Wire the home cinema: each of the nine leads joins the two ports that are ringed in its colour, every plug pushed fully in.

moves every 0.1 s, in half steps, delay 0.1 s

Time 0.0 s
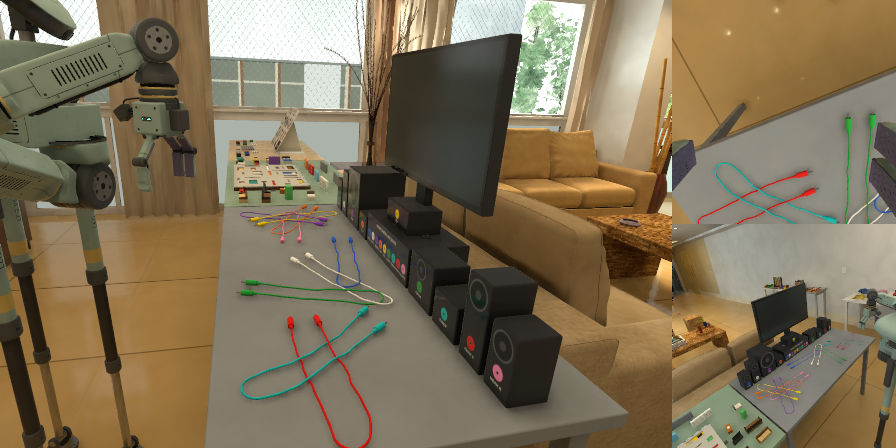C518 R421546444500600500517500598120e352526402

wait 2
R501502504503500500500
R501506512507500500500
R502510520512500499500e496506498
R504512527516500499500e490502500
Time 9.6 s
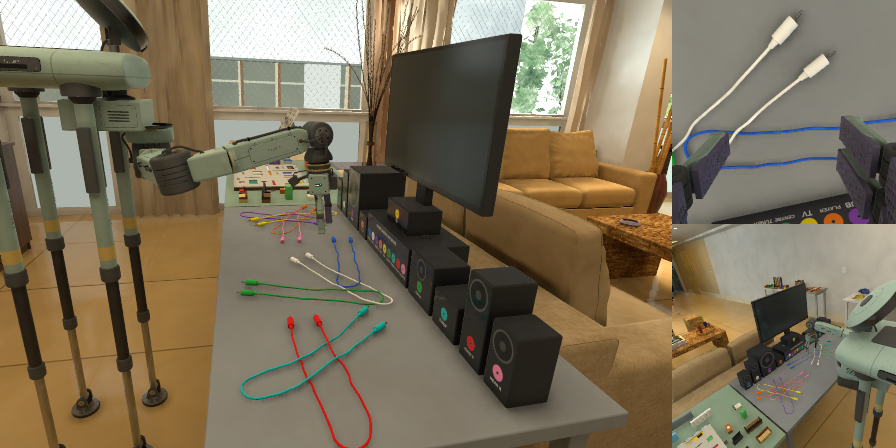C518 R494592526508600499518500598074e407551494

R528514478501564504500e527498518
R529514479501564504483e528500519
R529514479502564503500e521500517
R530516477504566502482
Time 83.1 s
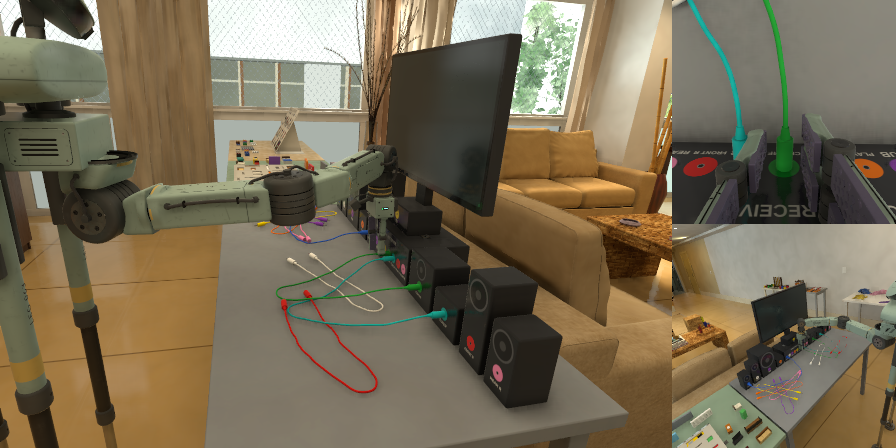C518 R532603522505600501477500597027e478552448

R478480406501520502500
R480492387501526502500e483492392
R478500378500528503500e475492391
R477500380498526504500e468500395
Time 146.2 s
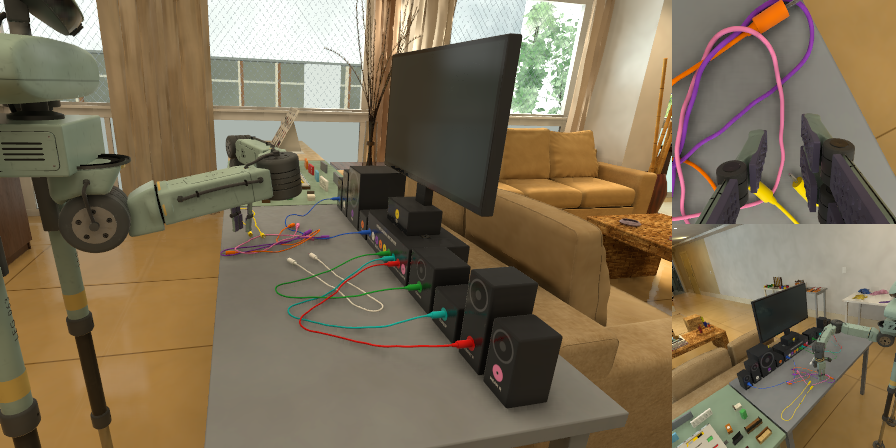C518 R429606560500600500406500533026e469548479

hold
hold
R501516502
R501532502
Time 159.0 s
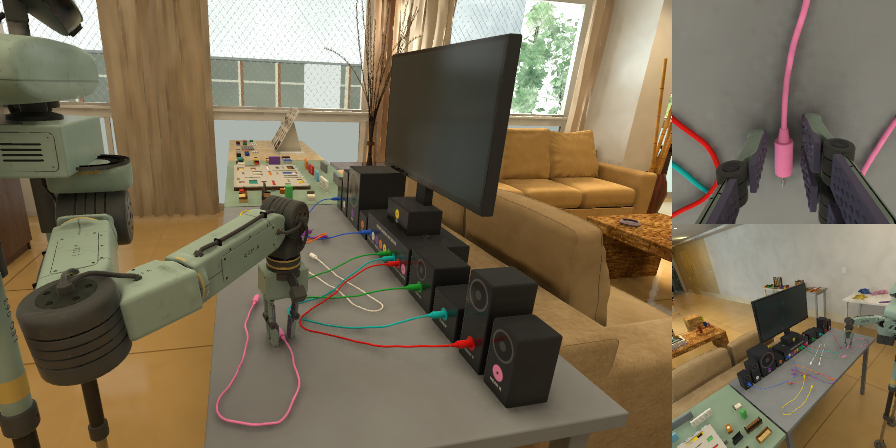C518 R476618433497600505412500453026e429566354

hold
hold
hold
hold
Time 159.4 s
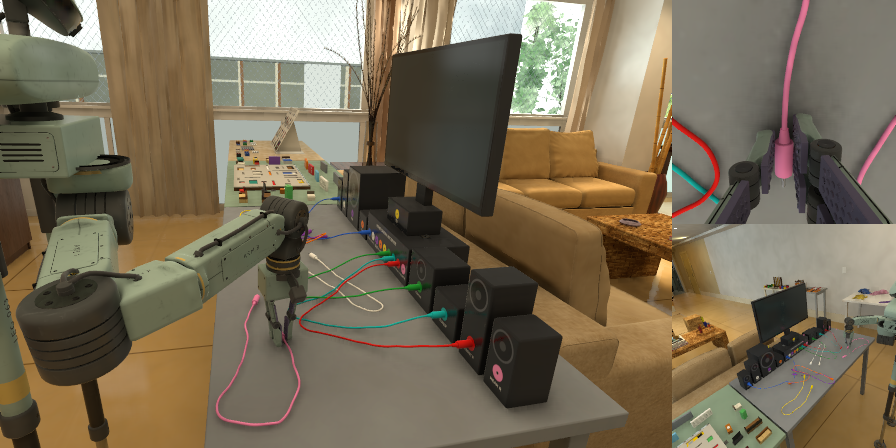C518 R476618433497600505412500453013e429566354

hold
hold
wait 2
R501484502e499486498
R504462499500502500500
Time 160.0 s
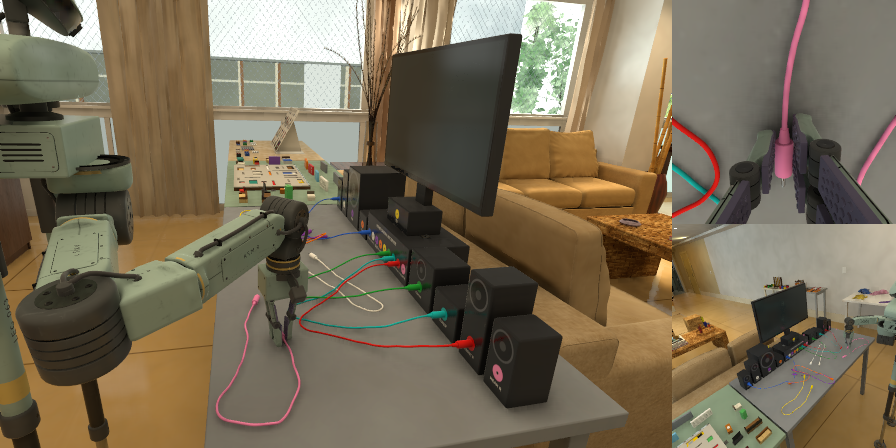C518 R476618433497600505412500453013e429565354

R515436490500512500500
R532428480500524500500
R559444466500542500500e504462502
R579474457500558500500e509474506
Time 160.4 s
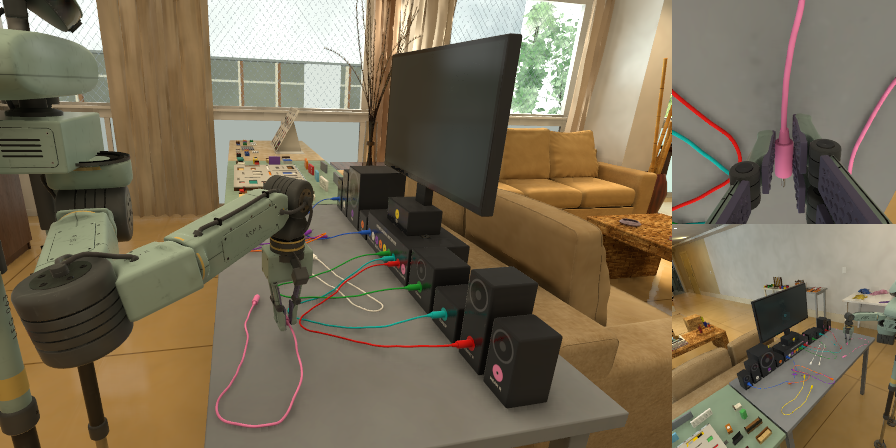C518 R479606431498600505408500461013e430560354

R590490451500566500500e512486506
R588498451500566500500e517486510
R588500448499566498500e517484510
R587500449498564497500
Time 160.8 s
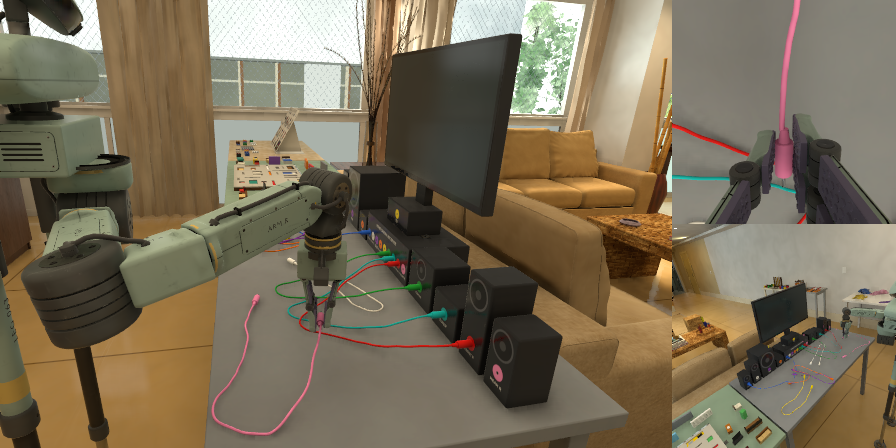C518 R497602420499600506400499507013e433556355

R588500448499564498500
R591500449499566498500
R591500449499568498500e537488525
R588500451499566498500e539486529
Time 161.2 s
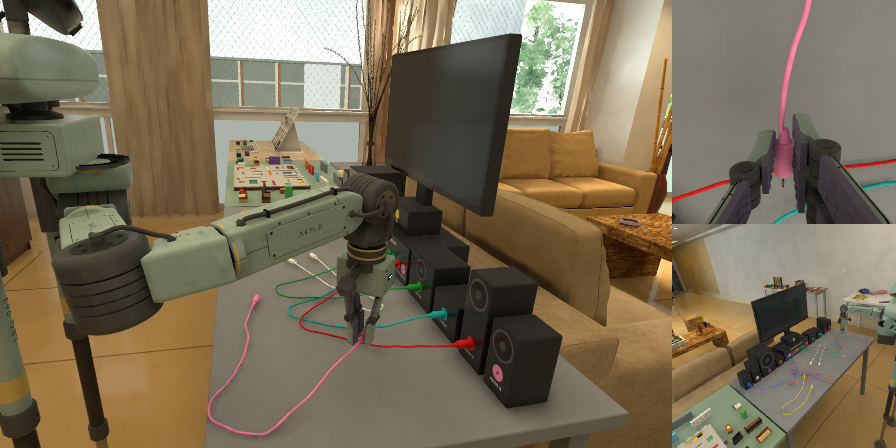C518 R516602409502600505415499552013e439554359

R588500448499566498500e542488532
R589500450497564500500
R590506454497562500500
R587512464498554497500
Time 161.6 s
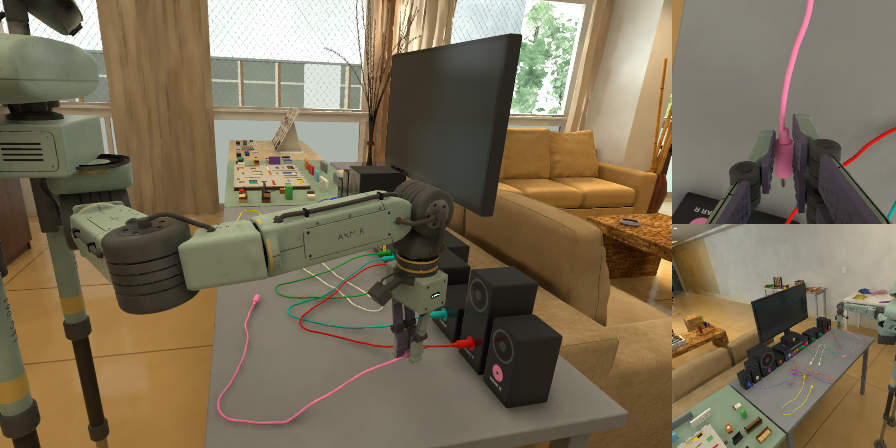C518 R535602398503600503450499586013e448552367

R576524479498536497500
R561532496499516498500
R548528506
R537516508
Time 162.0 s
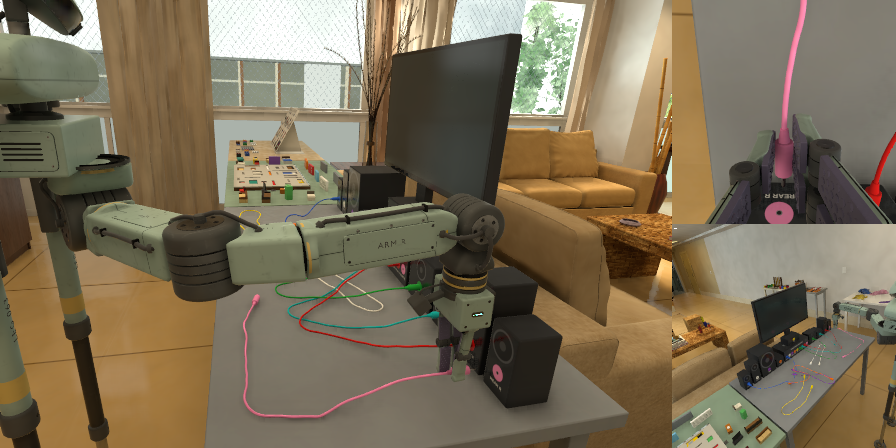C518 R553607393504600502476499597013e462555380

R521506505499500498500
hold
R500502500
hold
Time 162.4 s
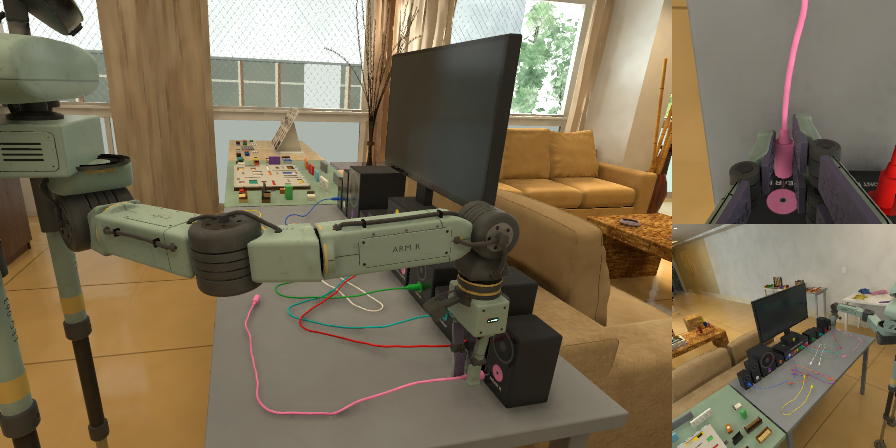C518 R556608394505600501476500597013e464555383

R501500502
R510500503
R516500506
R516502506
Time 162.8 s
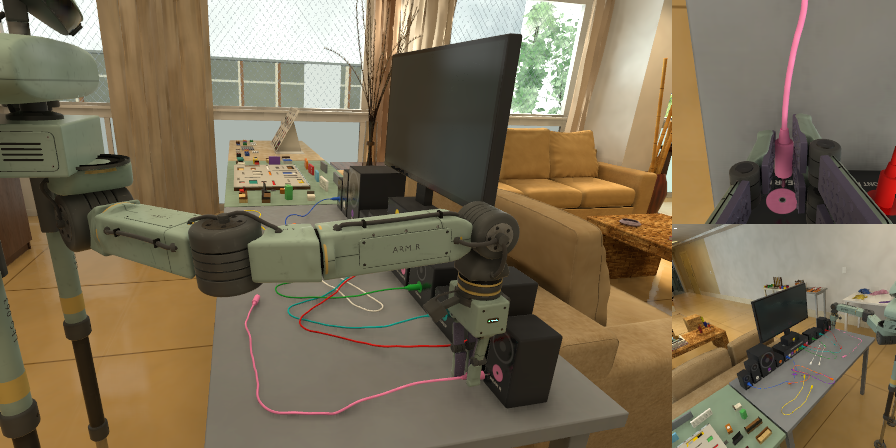C518 R558608395505600502476500597013e466555385

R515500504
R519500503499500498500
R522500504
R523500506
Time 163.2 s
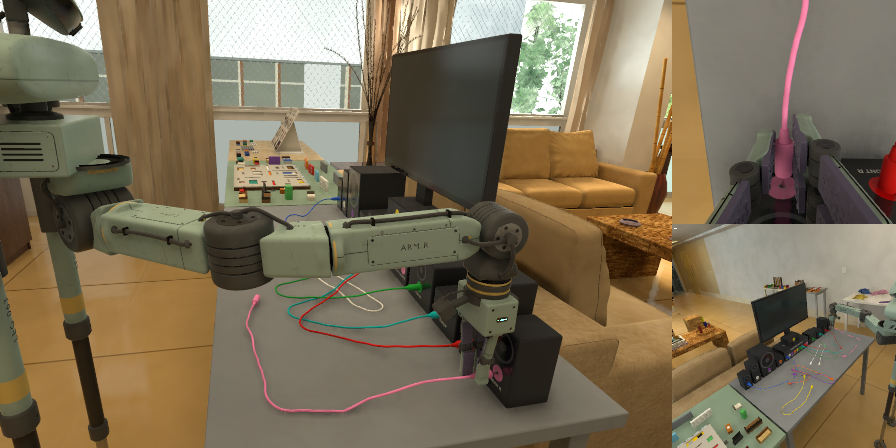C518 R561608395505600501476500597013e469555391

R525500507
hold
R512500504
hold
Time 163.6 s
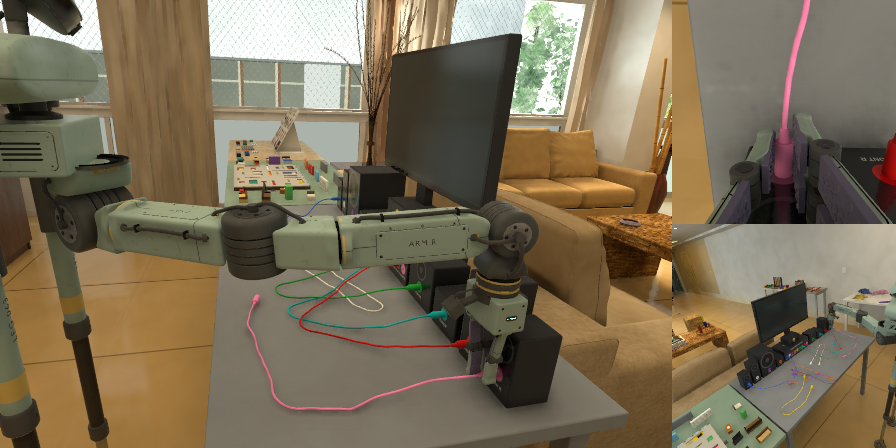C518 R564608396503600501476500597013e472555396

hold
R507500503
R500500500500500497513e487494482
R498500501
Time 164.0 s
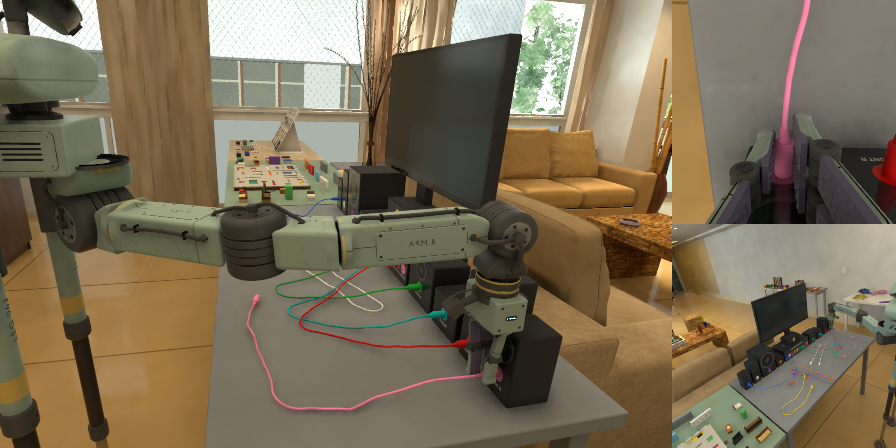C518 R563608396504600501476500597013e471555395

R498500501500500497500
hold
hold
hold
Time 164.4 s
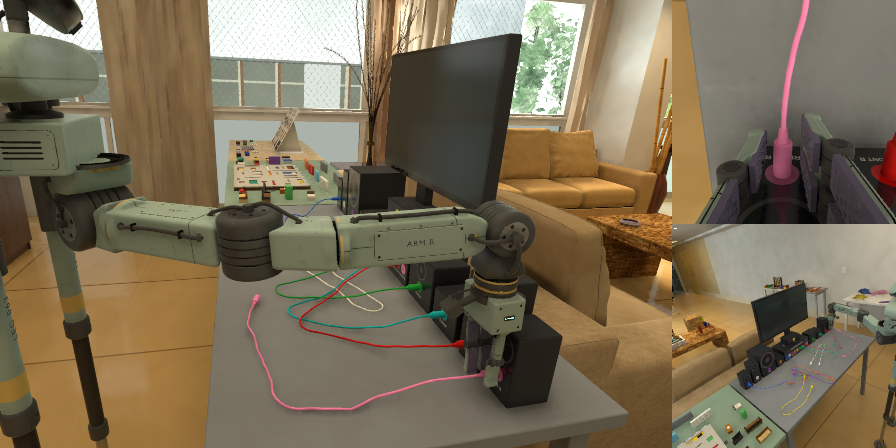C518 R563608396505600501476500597026e470554393

R500498500
R494484499
R484466499500498500500
R454460501500486500500
R419464503500472500500e435482407
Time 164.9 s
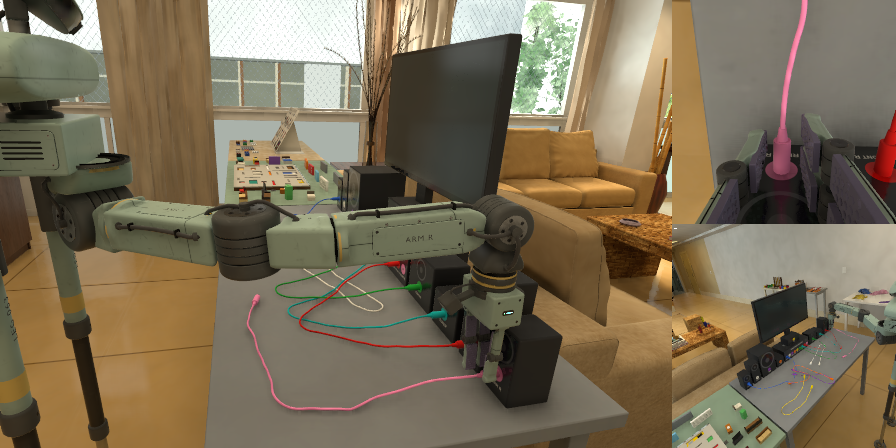C518 R562605396505600501475500597026e469553391

R393478507500458500500e417488395
R379494512501450502500e411498404
R373500513502446503500e409506415
R370500513502446503500e410510427
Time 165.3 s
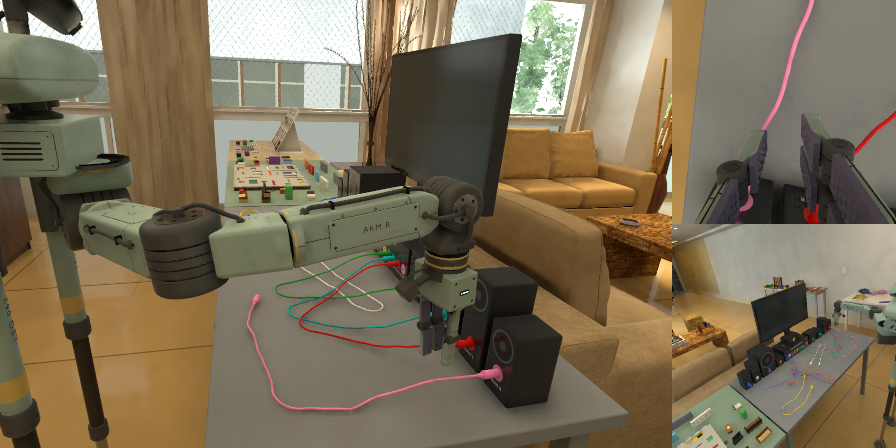C518 R537600398506600502445501583026e446551365

R373500513502446503500e414506440
R371502515502446503500e411512445
R370500513501446502500e411514453
R370500513502446503500e414516460
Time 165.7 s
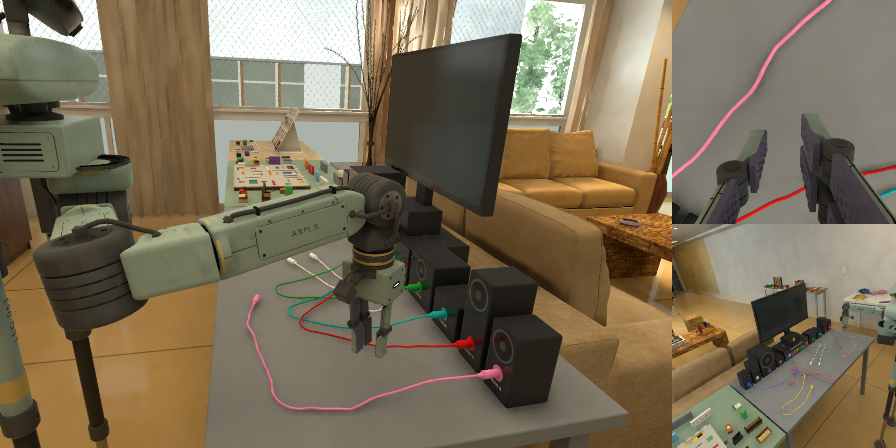C518 R513600401505600504420501559026e432552355

R373504513501446504500e415520466
R380510513501450504500e420522473
R389520512502456503500e422524479
R405526511501464502500e431526485
